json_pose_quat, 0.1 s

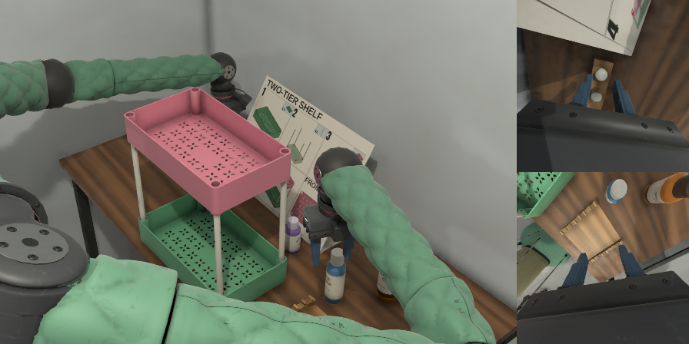R 699 -109 948, 0 0 -100, 91 -42 0, 55. L 933 543 794, -1 -15 -99, -100 4 0, 36. Base. Camera -27 -769 1879, 51 62 -60, 78 -63 0
{"right": {"position": [0.699, -0.109, 0.948], "rotation": [0.002, 0.842, 0.539, 0.001], "gripper": 0.055}, "left": {"position": [0.933, 0.543, 0.794], "rotation": [0.055, 0.692, -0.718, 0.050], "gripper": 0.036}, "base": [0.000, 0.000, 0.000]}

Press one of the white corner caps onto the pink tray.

{"right": {"position": [0.699, -0.109, 0.947]}, "left": {"position": [0.933, 0.543, 0.784], "rotation": [0.052, 0.693, -0.717, 0.050]}}
